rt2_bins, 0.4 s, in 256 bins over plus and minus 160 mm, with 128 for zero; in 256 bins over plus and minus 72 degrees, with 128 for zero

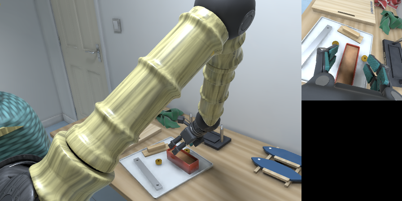R 705 -58 105, 10 63 -77, 99 -17 -1, 82. Base. Camera -14 -638 730, 64 66 -41, 69 -72 -9

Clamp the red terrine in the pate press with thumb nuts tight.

0 130 142 92 128 128 128 68 128 128 128
